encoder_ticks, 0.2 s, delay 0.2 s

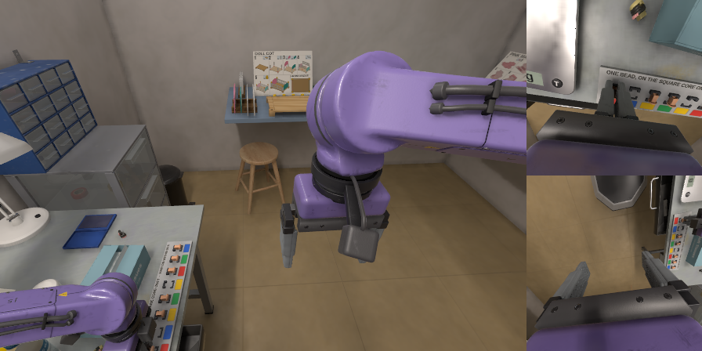R joints 152 39 67 116 -5 -109 102, 341 -106 375, 0 0 -100, 0 100 0, 94. L joints 122 62 35 132 -77 -72 -6, 359 243 37, 0 0 -100, 100 -2 0, 9. Torso joints 688. Base. Camera 137 -6 668, 80 -6 -60, -7 -100 0
3783,2490,2811,3370,1990,809,3207,94,3432,2751,2444,3554,1169,1232,1983,9,688,0,0,2048

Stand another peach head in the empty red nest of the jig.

3783,2489,2811,3370,1991,809,3207,94,3424,2748,2442,3553,1158,1240,1985,7,688,0,0,2048
